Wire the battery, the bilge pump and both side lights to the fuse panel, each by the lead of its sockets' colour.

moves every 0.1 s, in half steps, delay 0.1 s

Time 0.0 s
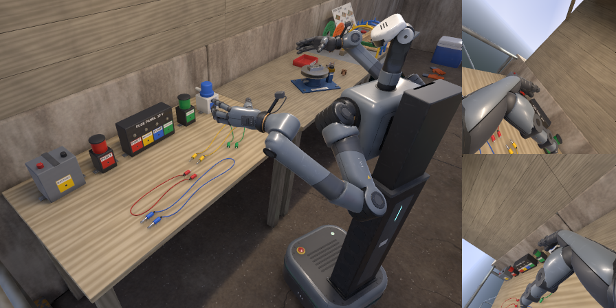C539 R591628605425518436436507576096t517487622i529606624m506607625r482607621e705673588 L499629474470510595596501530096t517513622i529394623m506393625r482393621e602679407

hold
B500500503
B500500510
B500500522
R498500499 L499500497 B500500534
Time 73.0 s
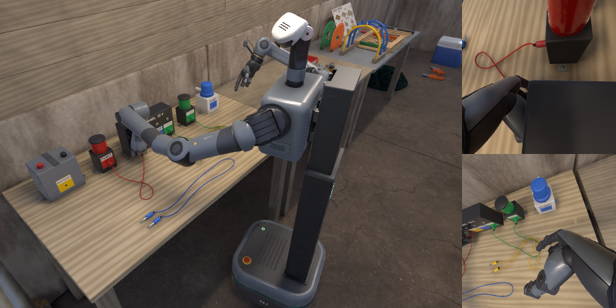C539 R513671595473552419465573559049t517502624i528591625m506544575r487540567e614667610 L392721534492583555511446583009t513472607i526435609m506457574r487460564e457671462

R500500500 L531486471t506502501
L547480455503504499500t501504500i500497500
L561468441508516501500t497508500i501491500
L571458429514528503500t496513502i501486501e531524381
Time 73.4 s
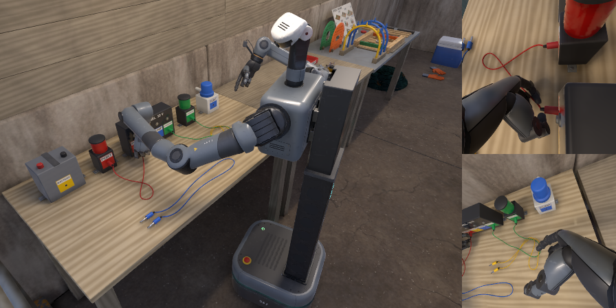C539 R513671595473552419465573559049t517502624i528591625m506544575r487540567e614668610 L398718529492583556512445583012t521474608i526436609m506456575r487460566e458674452

L578450423517536506500t497516509i501483509e542516375
L578444423520538505500t498515513i501483515e547502377
L577440425520538505500t500511512i501490513e551488384
L574438426518538504500i500494506e556484393
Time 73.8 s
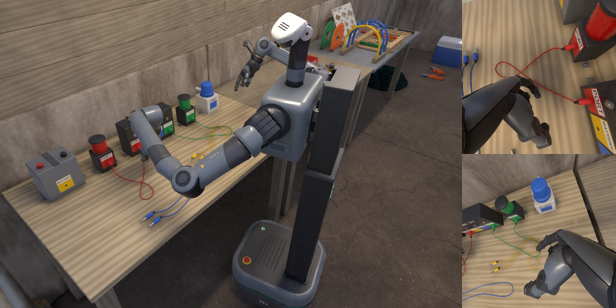C539 R513670595473552419465573559049t517502624i528591625m506544575r487540567e614668610 L414708514503575566532437571039t517491617i527415619m506456575r487460566e466676427

L573434430518538504500e561478403
L570430431520538505500t500501501e569478412
L570428431520540505500e574482422
L570430431520540505500e576488435
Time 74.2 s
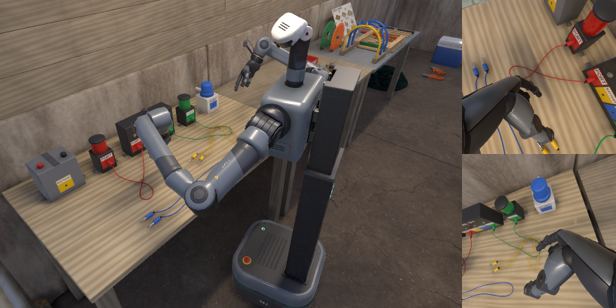C539 R513670595473552419465573559049t517502624i528591625m506544575r487540567e614668610 L430694499519567572551430551048t517497624i528410625m506456575r487460566e480672405

L567430434518538504500e572502451
L564432438518536504500
L558442444516532503500
L549454451514526503500
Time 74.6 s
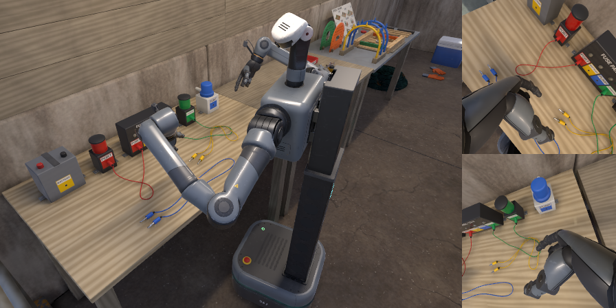C539 R513671595473552419465573559049t517502624i528591625m506544575r487540567e614668610 L446679485537558573564427526048t517498624i528410625m506456575r487460566e495672394

L538464463510522501500
L526474473508516501500
L513486486
L506496496503504499500
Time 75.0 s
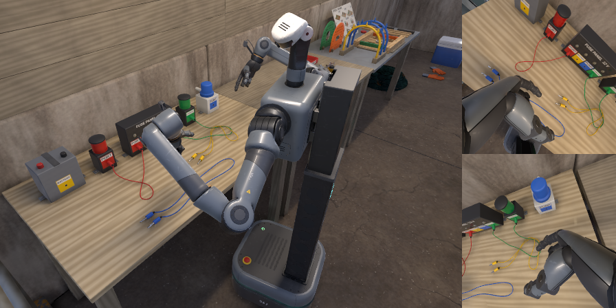C539 R513670595473552419465573559049t517502624i528591625m506544575r487540567e614668610 L454671477547553571568427509048t517498624i528410625m506456575r487460566e503676392

L501500498500502500500
L500500500
hold
B495500498
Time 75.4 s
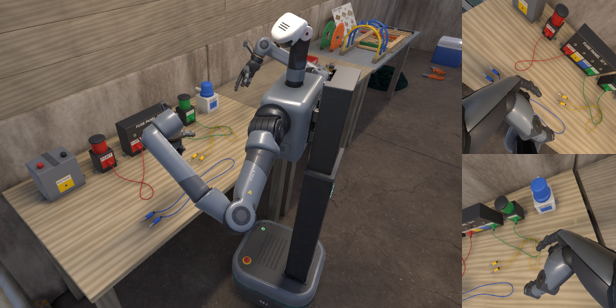C539 R513671595473552419465573559049t517502624i528591625m506544575r487540567e614668610 L455671476548552570568427508048t517498624i528410625m506456575r487460566e504676392

B485500493
B473500486
B463501480
B454501476
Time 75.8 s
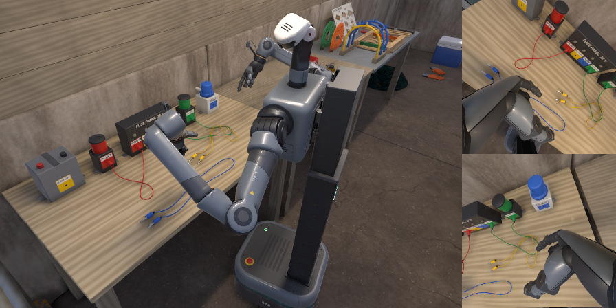C539 R519671594472552419467573559049t517502624i528591625m506544575r487540567e621668606 L459671476549552569568427507048t517498624i528410625m506456575r487460566e507676391

B447501474
R503500499 L500500500 B440502472
B436502468
B433502467
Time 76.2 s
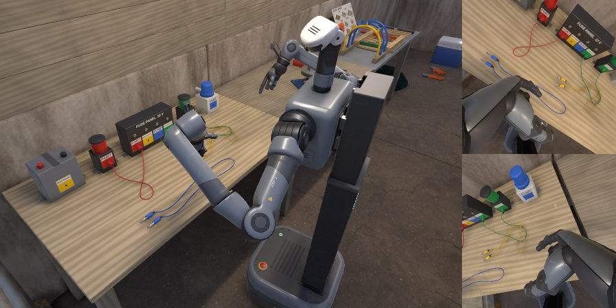C539 R547671587465552422471573562049t517502624i528591625m506544575r487540567e649668591 L478671474554552565568427502048t517498624i528410625m506456575r487460566e519676385

B432502469
B433502468
B436502469
B441502472
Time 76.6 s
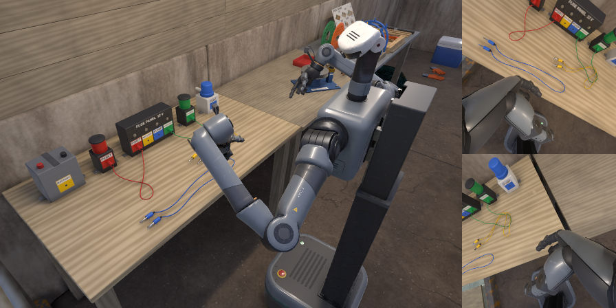C539 R582671574458552426477573564049t517502624i528591625m506544575r487540567e684668568 L502670468560553560568427495048t517498624i528410625m506456575r487460566e533676376

R497500501 B447501475
B454501479
B463501483
R495502502 B473501487
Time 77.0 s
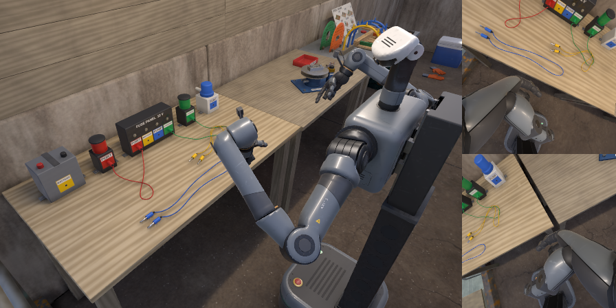C539 R609670561452552429482573566049t517502624i528591625m506544575r487540567e710668548 L521670462565553555568427489048t517498624i528410625m506456575r487460566e545676368

B484500493
R494502504 L495502502 B494500499
B500500506
B501500514
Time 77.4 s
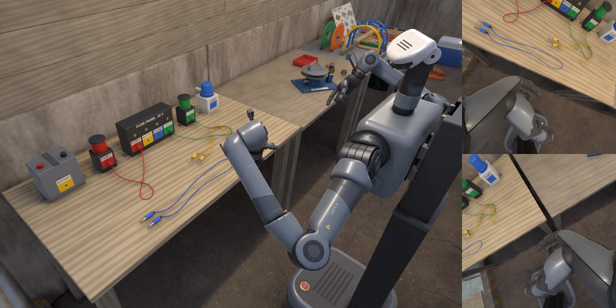C539 R618670556450552431484573567049t517502624i528591625m506544575r487540567e718668540 L527670459566553553568427488048t517498624i528410625m506456575r487460566e549676365

B501500525
R501498496 B500500534
L501498496 B500500542
B500500550
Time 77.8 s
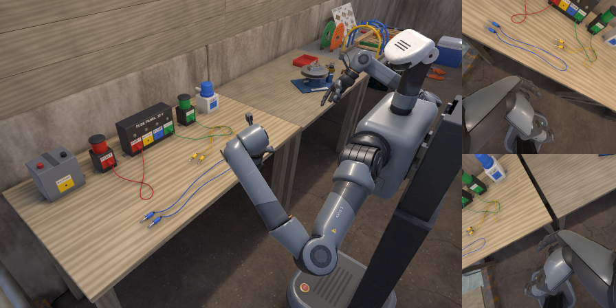C539 R610671555455552428480573565049t517502624i528591625m506544575r487540567e711668546 L526671453563553557568427492048t517498624i528410625m506456575r487460566e554676360

B500500557
R498500499 B500500563
R498500499 L501500498 B500500569
B500500574
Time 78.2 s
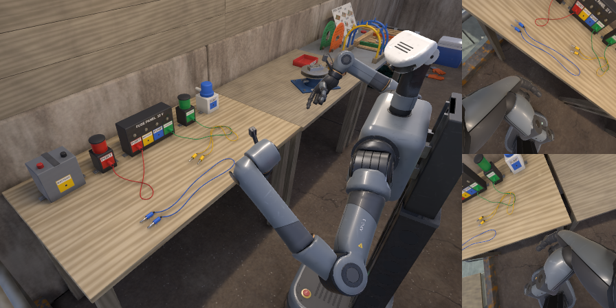C539 R592671549467552421470573561049t517502624i528591625m506544575r487540567e694668556 L526670434553553567568427503048t517498624i528410625m506456575r487460566e569676347

B500500579
L501500498 B500500581
R501500498500498500500 B500500583
B500500584
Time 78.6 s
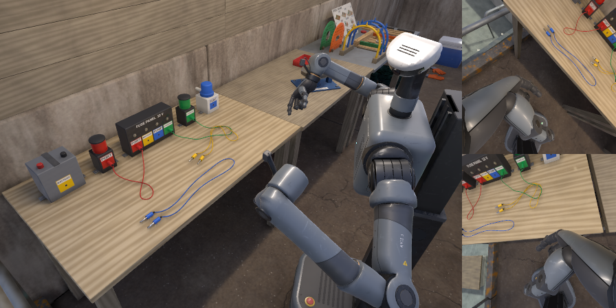C539 R569671535486552416457573553049t517502624i528591625m506544575r487540567e667667566 L532670408536552577566427519048t517498624i528410625m506456575r487460566e593676333

B500500584
B500500583
B500500580
B500500577
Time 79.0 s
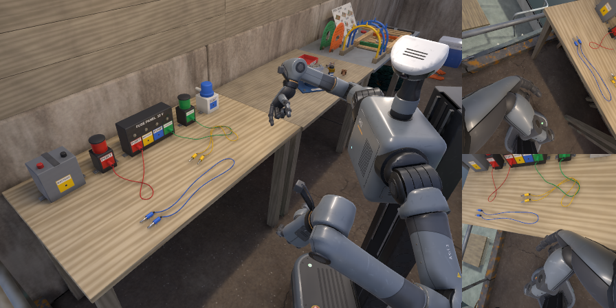C539 R550671515508552415445573540049t517502624i528591625m506544575r487540567e636667569 L544670383516552584559427534048t517498624i528410625m506456575r487460566e622676326

B500501573
B500501567
B500501560
L499500502 B500501553
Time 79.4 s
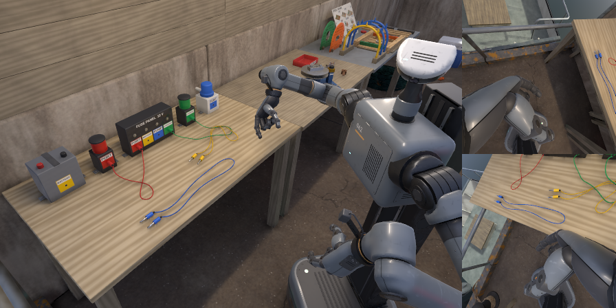C539 R536671494526552419437573527049t517502624i528591625m506544575r487540567e609667566 L560670364497552585550427546048t517498624i528410625m506456575r487460566e648676325

B500501546
R499500502 B499501538
R499500502500502500500 B499501530
R501500503 B500501521
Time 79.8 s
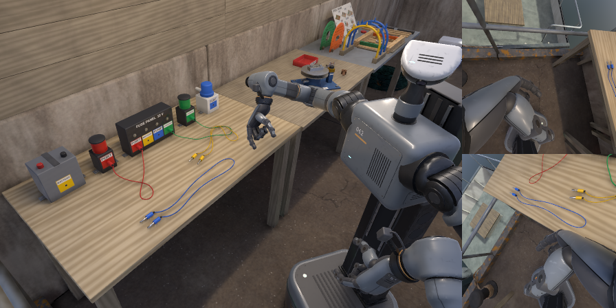C539 R530671479537552423434573518049t517502624i528591625m506544575r487540567e593667560 L572671354485552584543427553048t517498624i528410625m506456575r487460566e665676327

L499500502 B500501511
R499500502 L496500501 B502501501
B510501492
R499500502 B522500482
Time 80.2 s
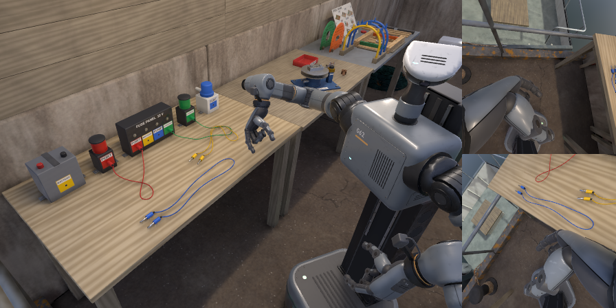C539 R529671475540552425433573515049t517502624i528591625m506544575r487540567e588668558 L576671351482552583541427555048t517498624i528410625m506456575r487460566e670676328

B534500469
L490504499 B544498457
R493504502 B553498451
B560497447
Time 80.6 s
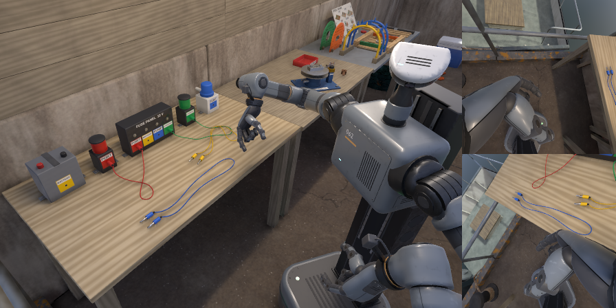C539 R519670477535552422434573520049t517502624i528591625m506544575r487540567e583668557 L558670351487552584544427552048t517498624i528410625m506456575r487460566e650676322

B564496446
B565496443
L497500501 B565496446
B563496450
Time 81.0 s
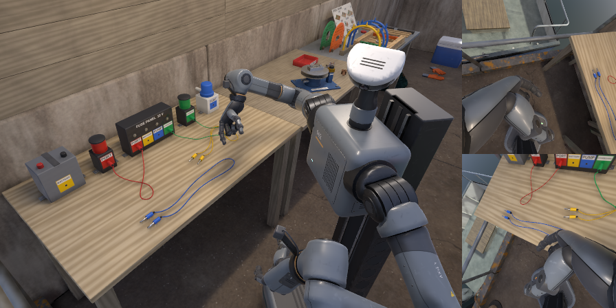C539 R500671488523552418438573529049t517502624i528591625m506544575r487540567e575668556 L518671357500552585552427545048t517498624i528410625m506456575r487460566e606676314

B558496454
B550497460
B540497470
R504496499 B529498479
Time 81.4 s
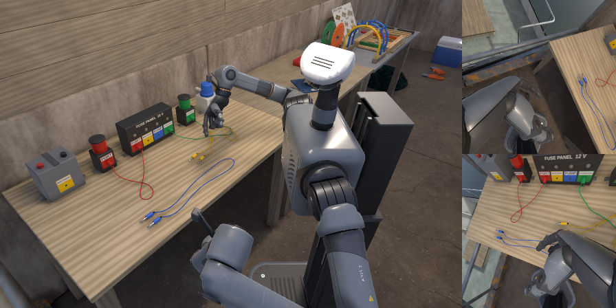C539 R482671500511552415443573538049t517502624i528591625m506544575r487540567e568668557 L482671367512552584557427537048t517498624i528410625m506456575r487460566e563676313

B518498489
R505498498 L508498496
hold
hold
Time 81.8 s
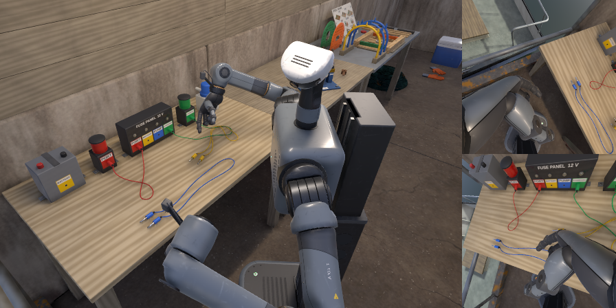C539 R476671504508552415445573540049t517502624i528591625m506544575r487540567e564668557 L471671372516553584559427535048t517498624i528410625m506456575r487460566e549676314

hold
hold
R485506499506504502500 B500500500
R477510494513506505500
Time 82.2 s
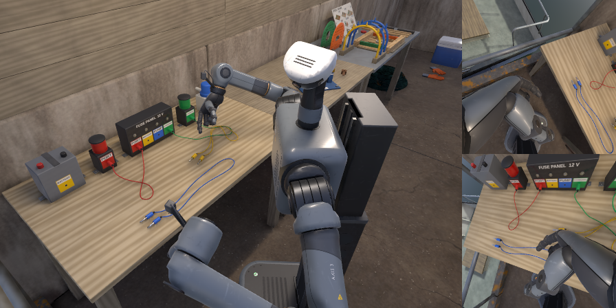C539 R477671504508552415445573540049t517502624i528591625m506544575r487540567e564668557 L472671371515552584559427535048t517498624i528410625m506456575r487460566e551676314

R470512483520510509500
R462518476525516513500
R454532475529520519500
R450546478532520524500
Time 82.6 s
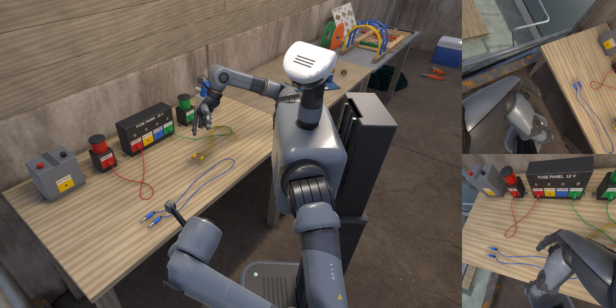C539 R470674501498563423444563553049t517502624i528591625m506544575r487540567e560663560 L472671371515552584559427535048t517498624i528410625m506456575r487460566e551676314

R449564493531516526500
R450576510530512529500
R457580527526506535500
R467574541522498540500
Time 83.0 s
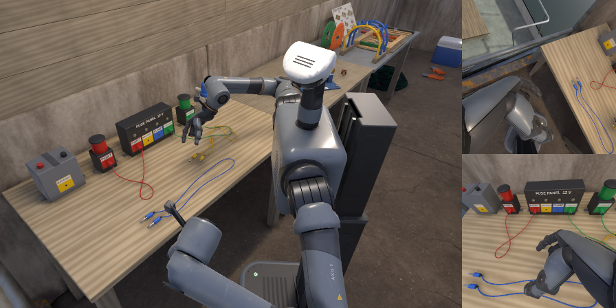C539 R459687500477577440441538572049t517502624i528591625m506544575r487540567e557657561 L472671371515552584559427535048t517498624i528410625m506456575r487460566e551676314

R488558559517492542500
R508540575516488539500
R527532592516486527500
R534530603515486512500
